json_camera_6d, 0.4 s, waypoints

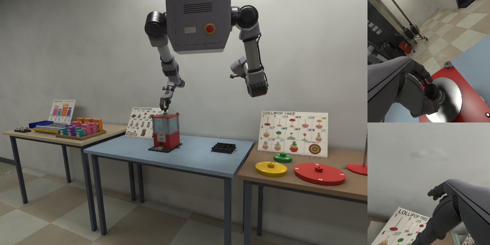R 498 -233 1531, 42 89 17, 71 -45 54, 96, tips 15 -12 123, 26 105 124, 5 106 125, -16 106 122, -40 102 103. L -143 -108 1684, 3 98 19, 46 -19 87, 42, tips 15 -19 124, 23 -75 125, 5 -75 125, -11 -40 66, -27 -38 59. Base. Camera 524, -4 -98 -20
{"right": {"position": [0.498, -0.233, 1.531], "rotation": [-0.556, 0.103, 0.825, 0.715, -0.447, 0.538], "gripper": 0.096, "thumb": [0.015, -0.012, 0.123], "index": [0.026, 0.105, 0.124], "middle": [0.005, 0.106, 0.125], "ring": [-0.016, 0.106, 0.122], "little": [-0.040, 0.102, 0.103]}, "left": {"position": [-0.143, -0.108, 1.684], "rotation": [-0.886, -0.060, 0.459, 0.462, -0.188, 0.867], "gripper": 0.042, "thumb": [0.015, -0.019, 0.124], "index": [0.023, -0.075, 0.125], "middle": [0.005, -0.075, 0.125], "ring": [-0.011, -0.040, 0.066], "little": [-0.027, -0.038, 0.059]}, "base": [0.000, 0.000, 0.000]}

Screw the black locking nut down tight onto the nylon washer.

{"right": {"position": [0.498, -0.234, 1.531], "rotation": [-0.556, 0.103, 0.825, 0.715, -0.447, 0.538], "gripper": 0.096, "thumb": [0.015, -0.012, 0.123], "index": [0.026, 0.105, 0.124], "middle": [0.005, 0.106, 0.125], "ring": [-0.016, 0.106, 0.122], "little": [-0.040, 0.102, 0.103]}, "left": {"position": [-0.144, -0.109, 1.684], "rotation": [-0.845, -0.075, 0.530, 0.534, -0.182, 0.826], "gripper": 0.033, "thumb": [0.015, -0.023, 0.124], "index": [0.023, -0.070, 0.125], "middle": [0.005, -0.071, 0.125], "ring": [-0.011, -0.040, 0.066], "little": [-0.027, -0.037, 0.058]}, "base": [0.001, 0.000, 0.000]}
